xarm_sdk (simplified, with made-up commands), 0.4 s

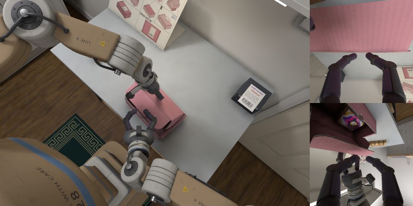R 377 27 1044, 61 59 -52, -69 72 0, 22, tips 0 -20 146, 0 19 147. L 486 52 999, 23 -13 -96, 13 99 -10, 21, tips 0 19 146, 0 -19 146. Base. Camera 256 -121 1670, 27 20 -94, 67 -74 4
right.set_servo_cartesian([376.7, 26.9, 1044.1, 179.8, 58.4, -136.3])
right.set_gripper_position(147)
right.move_thumb(0.0, -19.5, 146.4)
right.move_index(0.0, 19.0, 146.6)
left.set_servo_cartesian([485.6, 52.1, 999.1, -173.9, 14.1, 173.9])
left.set_gripper_position(144)
left.move_thumb(0.0, 19.1, 146.0)
left.move_index(0.0, -18.9, 146.5)
base.move(0.0, 0.0, 0.0)

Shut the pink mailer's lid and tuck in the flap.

right.set_servo_cartesian([378.4, 34.3, 1038.4, 179.9, 58.1, -135.7])
right.move_index(0.0, 19.3, 146.6)
left.set_servo_cartesian([485.4, 52.3, 998.7, -173.9, 14.0, 173.9])
left.set_gripper_position(151)
left.move_thumb(0.0, 19.4, 146.4)
left.move_index(0.0, -19.6, 146.7)
